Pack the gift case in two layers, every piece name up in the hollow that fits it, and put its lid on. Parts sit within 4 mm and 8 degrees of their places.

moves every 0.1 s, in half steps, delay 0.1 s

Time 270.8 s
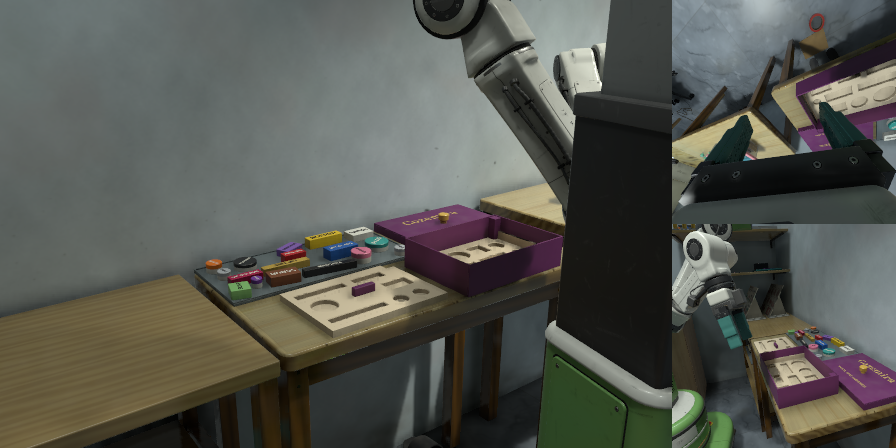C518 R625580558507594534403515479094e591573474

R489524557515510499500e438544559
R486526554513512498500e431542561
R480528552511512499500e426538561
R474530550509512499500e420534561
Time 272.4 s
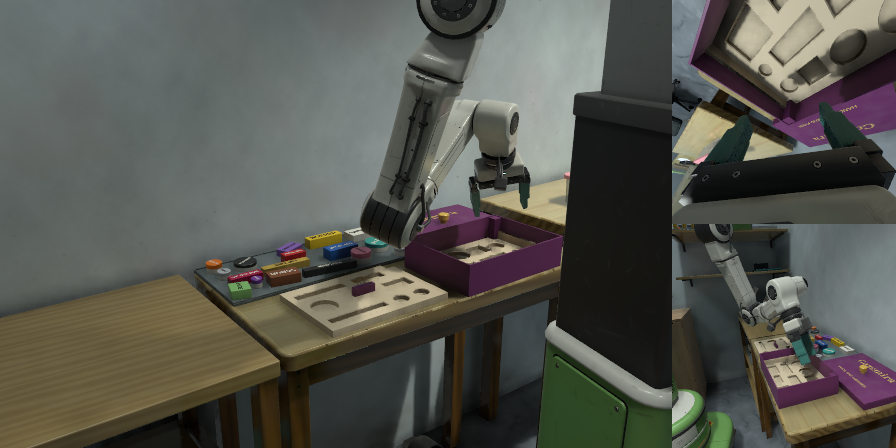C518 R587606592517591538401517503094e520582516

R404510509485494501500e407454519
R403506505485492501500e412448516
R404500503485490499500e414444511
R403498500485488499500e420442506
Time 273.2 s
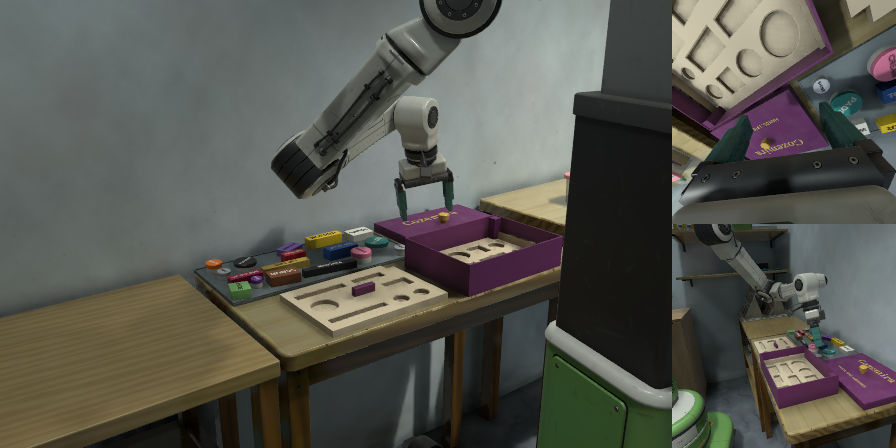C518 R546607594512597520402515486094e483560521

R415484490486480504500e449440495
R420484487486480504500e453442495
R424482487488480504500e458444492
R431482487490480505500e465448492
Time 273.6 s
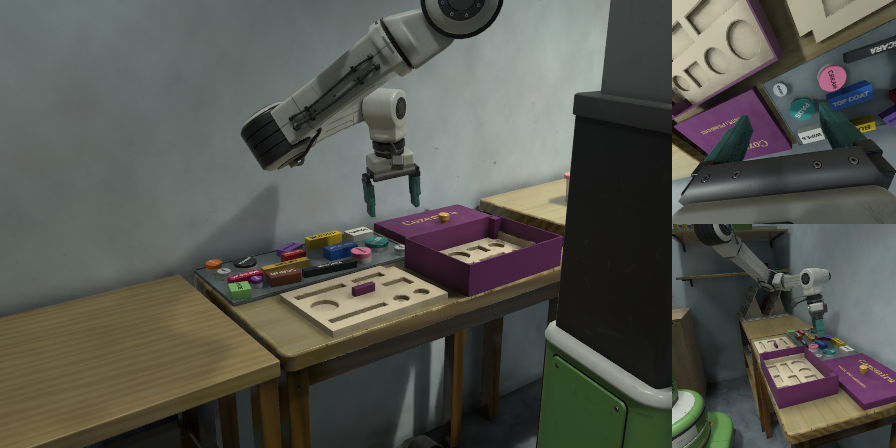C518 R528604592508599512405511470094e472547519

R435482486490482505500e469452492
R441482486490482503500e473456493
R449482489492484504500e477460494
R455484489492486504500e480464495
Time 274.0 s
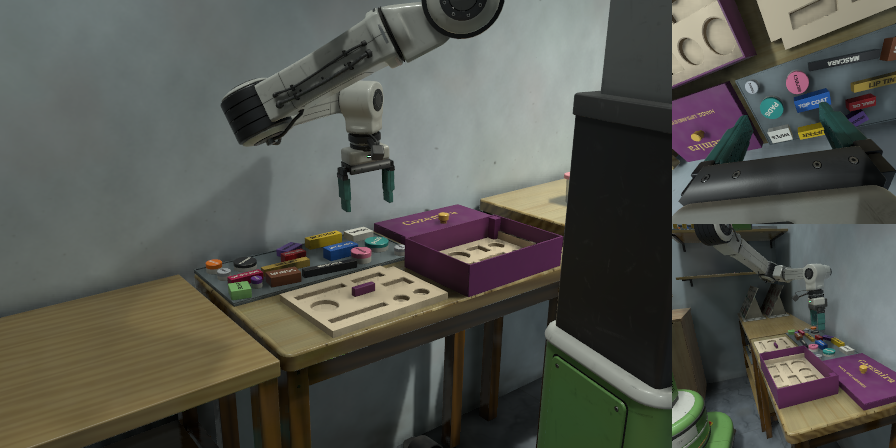C518 R514600589504600506410506456094e465537517

R463486490492486504500e485470495
R469488492495488502500e489476494
R477490494497492501500e491480495
R485494495497496501500e492486497
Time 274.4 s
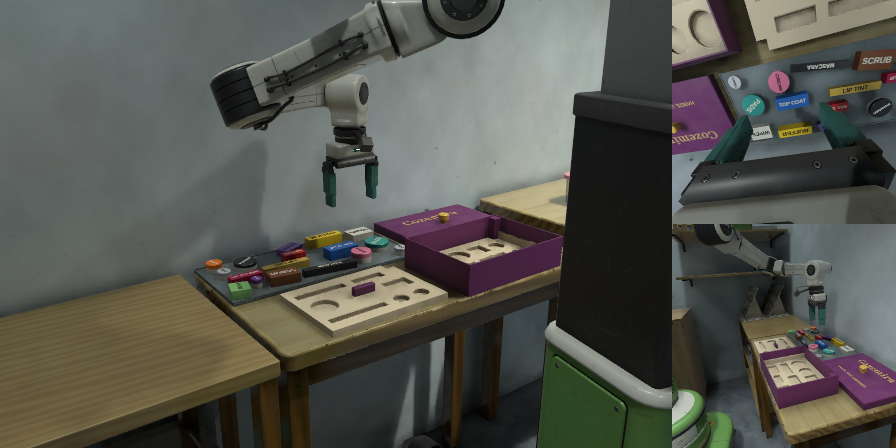C518 R505597587501600501415501447094e461529516

R491496497
R496498499499498502500
hold
R502500501500500500500
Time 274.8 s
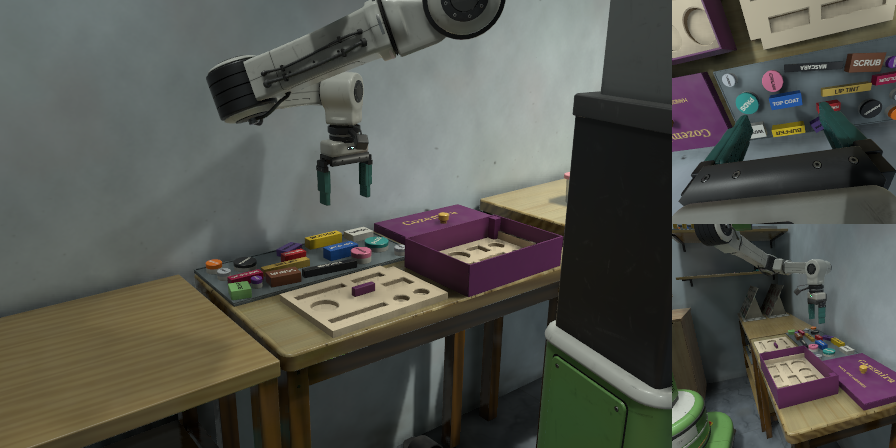C518 R503596586500600500416500445094e461528516

hold
R500500500500500500491
R498514506
R494534511
R490560518
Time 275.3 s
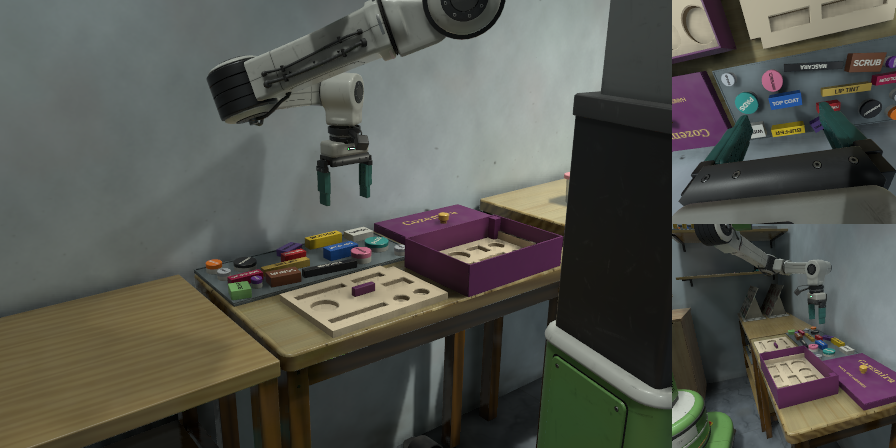C518 R503598587500600500416500445091e461529516

R486576523501500498500
R488570517e516528510
R492552510
R497528503
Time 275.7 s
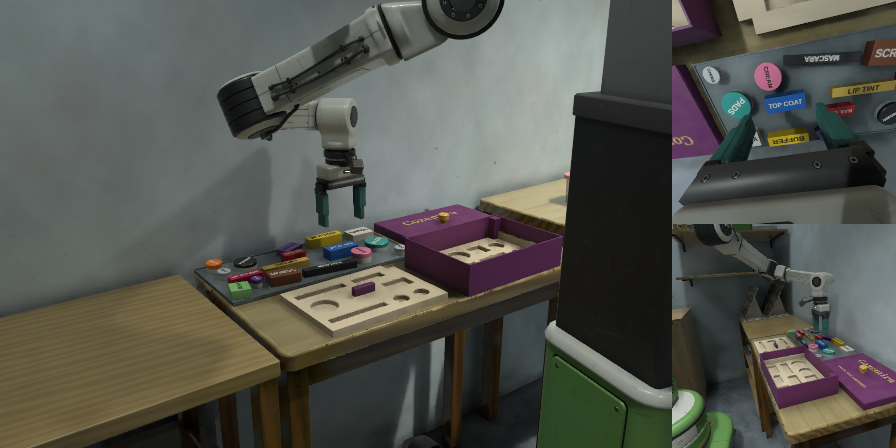C518 R500613591501600500416500445085e465536519

hold
R500500500
hold
R500502500
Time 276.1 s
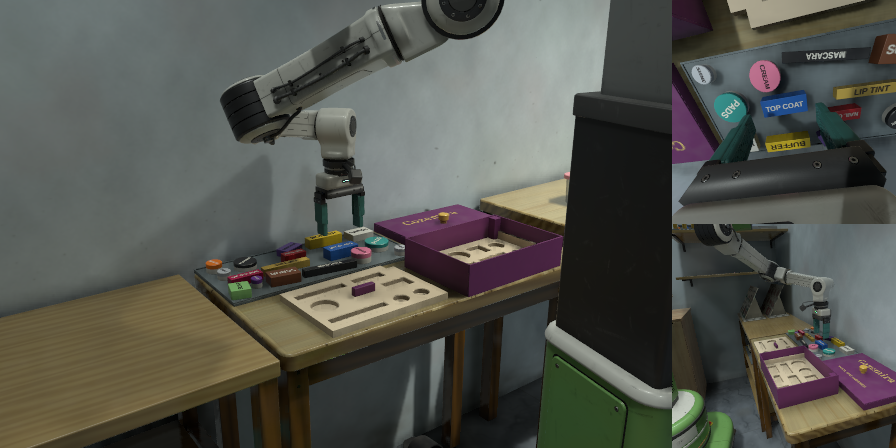C518 R500615591501600500416501445085e465537518

R500512500
R500528500
R500542500
R500550500
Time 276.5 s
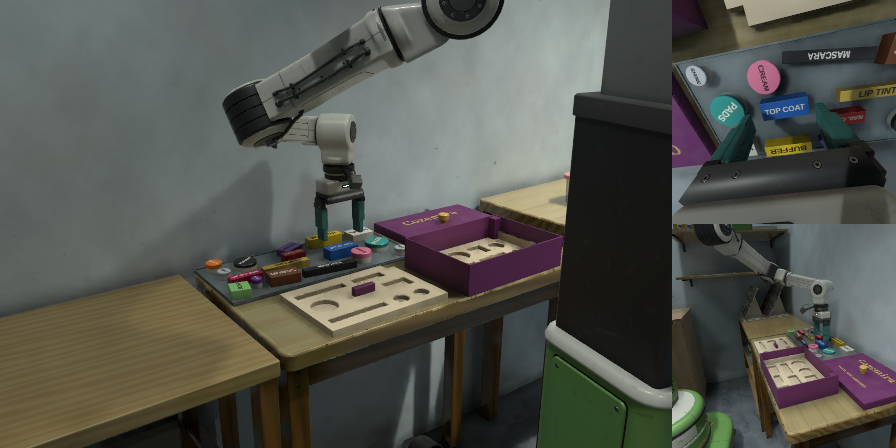C518 R500621591501600500416501445085e467540519

R503544499
R500532500
R500516500
hold
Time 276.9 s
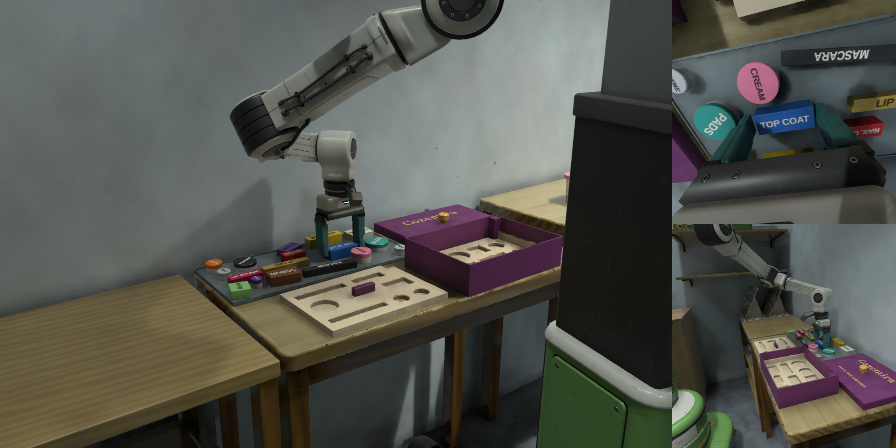C518 R500628591501600500416501445085e469543519

hold
hold
hold
R500500500500500500488
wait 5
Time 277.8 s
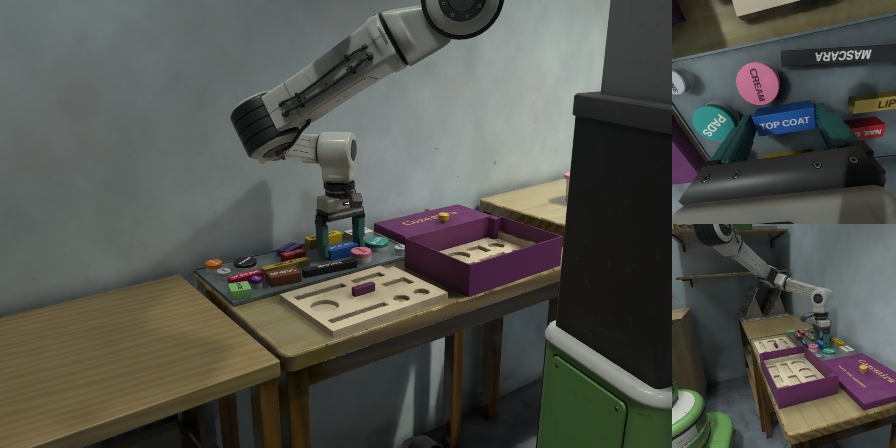C518 R500628591501600500416501445080e469543519

hold
hold
R500490500
R502470501
R511450498e485474501
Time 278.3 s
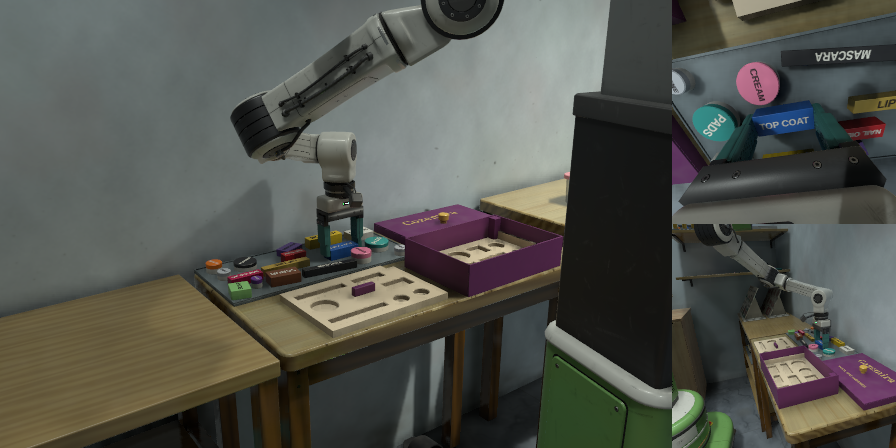C518 R500628591501600500416501445075e469543519

R527438495e485470506
R549438492
R573446489
R591458487
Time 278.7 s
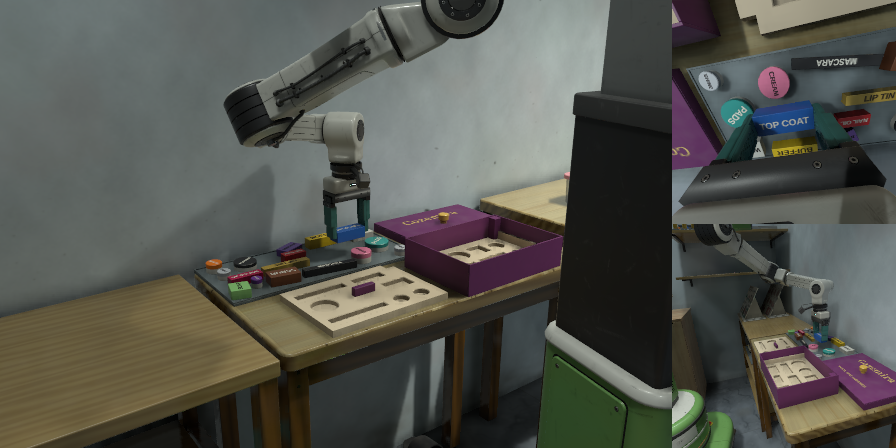C518 R506616590501600500416501445075e466538520

R600470486e517508537
R603482484e524514542
R603490483e531520545
R603492483e536524548
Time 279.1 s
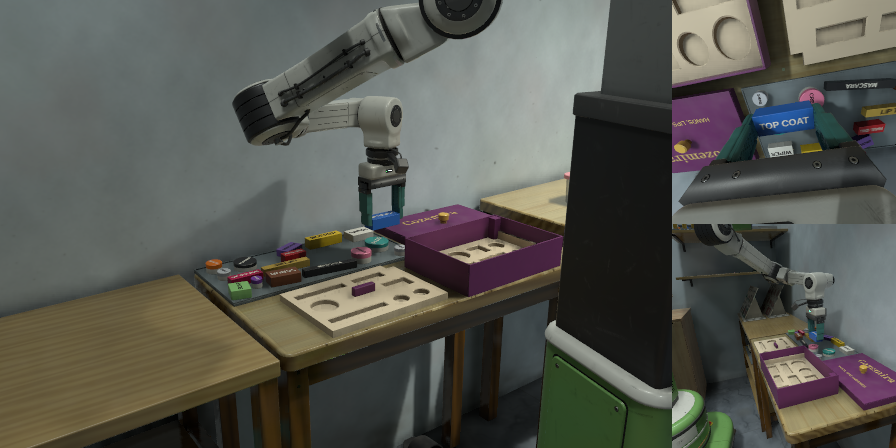C518 R526609587501600500416501445075e470540527

R605494483e544526551
R605494483e550528553
R605494483e556526553
R603496483e561526555
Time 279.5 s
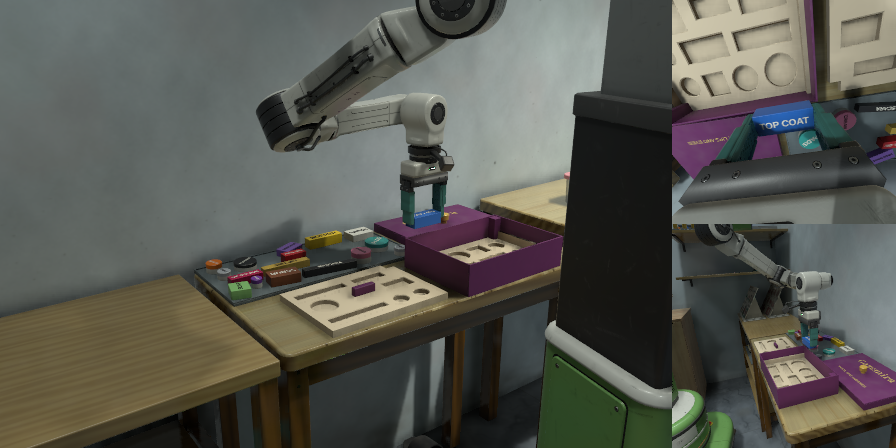C518 R551608583501600500416501445075e482547540

R604494485
R603496484
R601500484
R587508486
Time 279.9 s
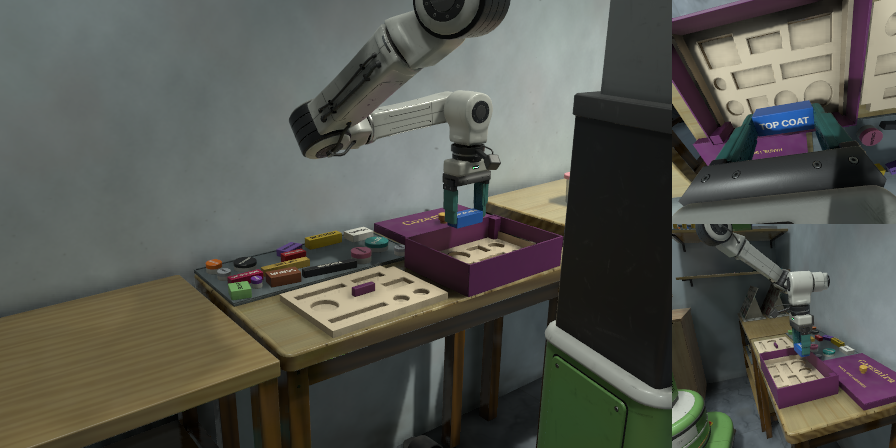C518 R570607580501600500416500445075e493551549

R563516490e550514526
R536518493
R516510497
hold
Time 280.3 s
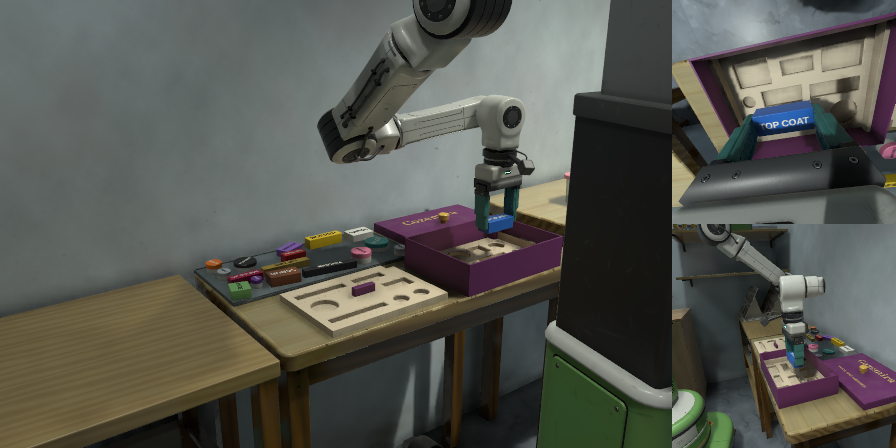C518 R585610577501600500416500445075e505555554

hold
R500520500
R500540500
R501554498
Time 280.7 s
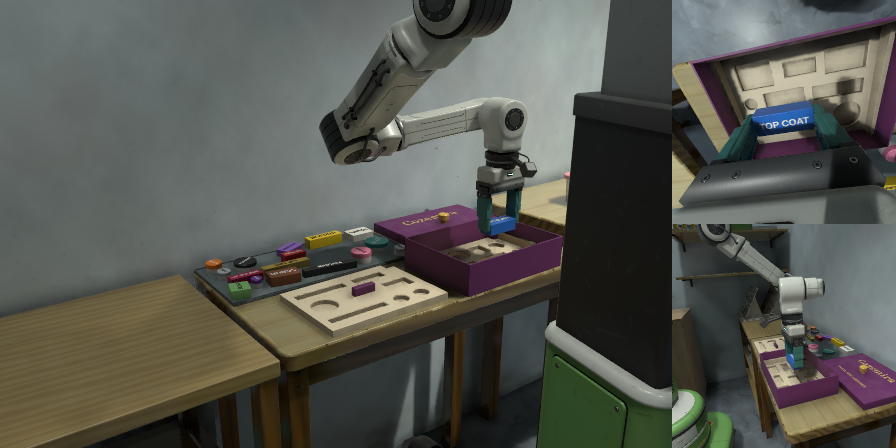C518 R585612577501600500416501445075e505555554

R500558500
R501552498
R500540500e503506492
R500528500
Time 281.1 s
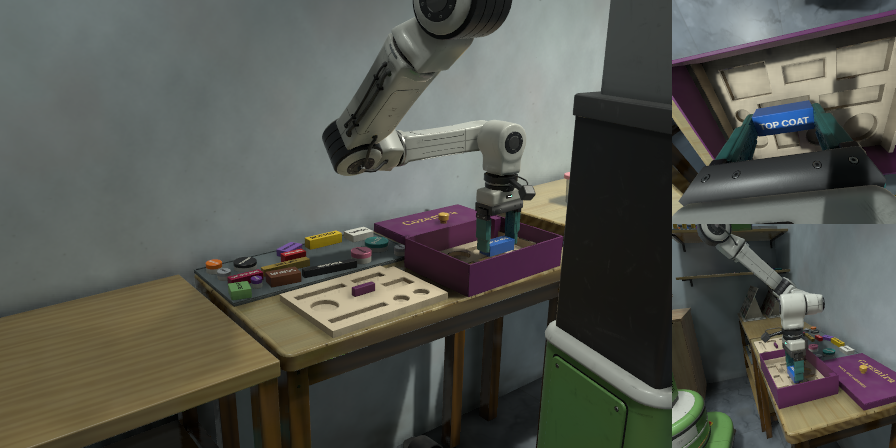C518 R585623577501600500416501445075e506559550

R500518500
R501510498
hold
hold
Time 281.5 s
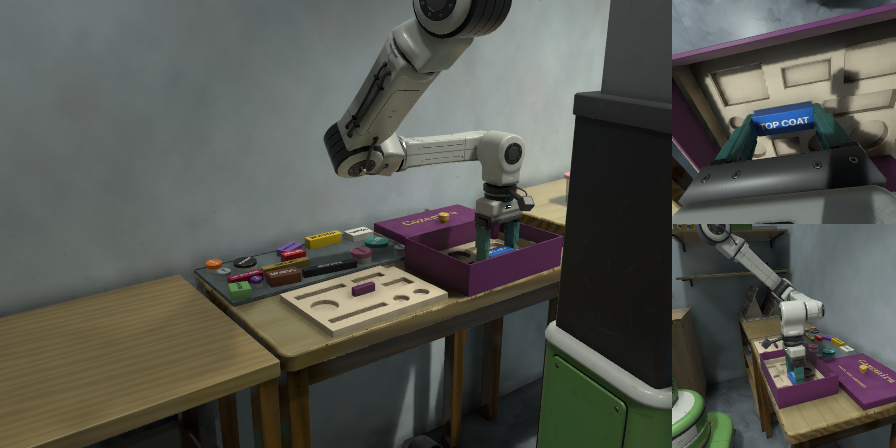C518 R585628577501600500416501445075e507560550

R500498500
hold
hold
hold
R500498500
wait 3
R500498500500500500507
hold
hold
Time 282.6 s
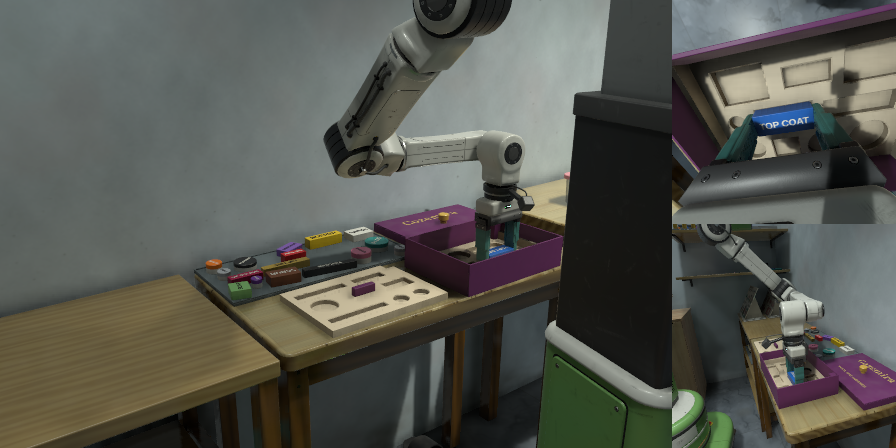C518 R585628577501600500416501445075e507560550

R500500500
R500488500
R497466501
R485448507501504498500
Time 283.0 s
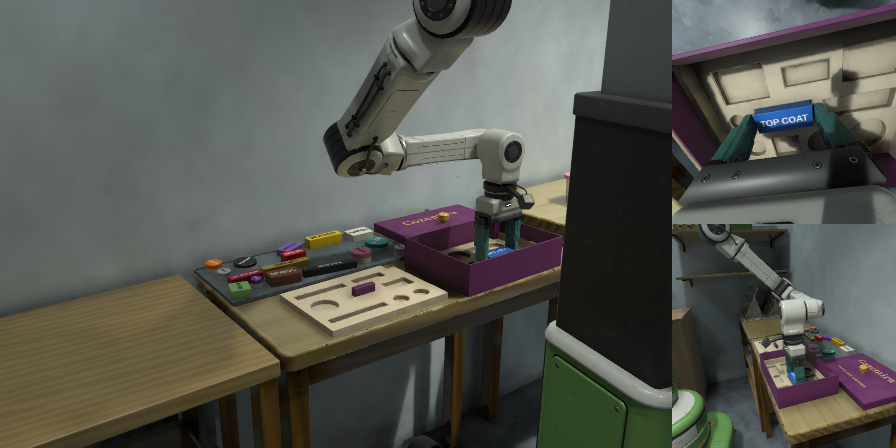C518 R585626577501600500416501445082e507560550

R461440516500510500500
R434444526500516500500e443454506
R413458531500522500500
R401474536500524500500
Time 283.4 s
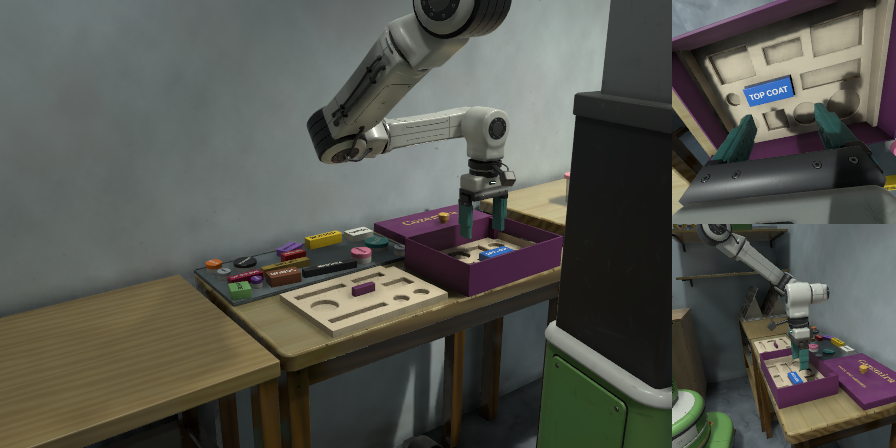C518 R575614582501600500412501453082e499554551

R398484537499526502500
R398488539499526502500
R397490541500524500500e443454476
R395492540500524500500e449456476
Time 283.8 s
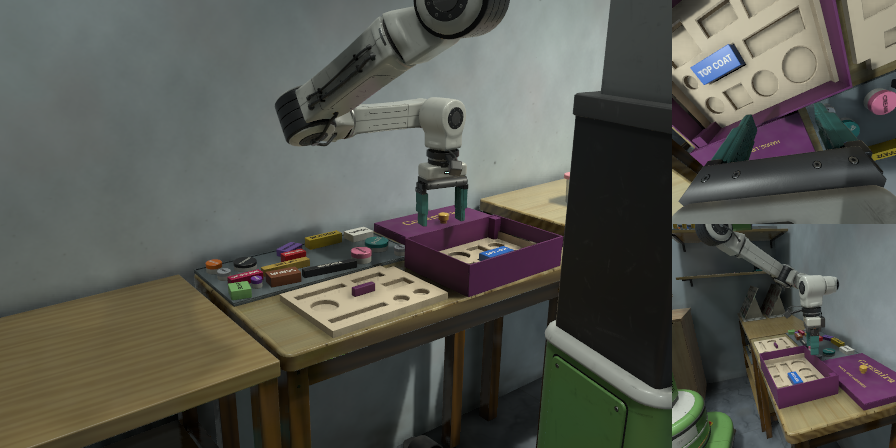C518 R553611590501600500405501470082e485544546

R396494538499524502500e456460474
R398500537500524500500e464466475
R400508538500524500500
R418520531500518500500
